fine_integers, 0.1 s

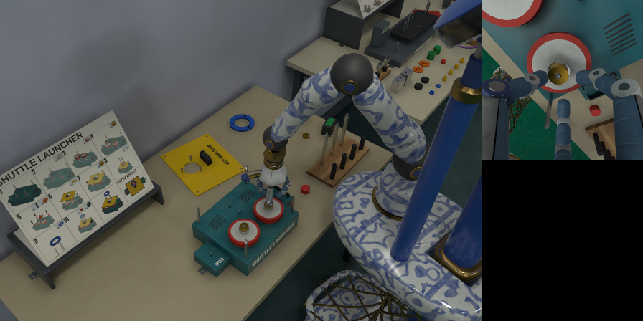R 362 233 888, 0 1 -100, 64 -77 -1, 40, tips 0 -28 146, 24 13 146, -24 15 147. Base. Camera -353 924 2022, 56 -44 -70, -62 -78 0
36220,23259,88823,-29456,-10681,4,3992,0,-2847,14635,2409,1260,14600,-2365,1538,14689,0,0,0

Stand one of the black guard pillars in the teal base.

36442,18911,90489,-29287,-11217,69,4180,0,-2900,14630,2554,1390,14601,-2467,1566,14688,-6,0,-1
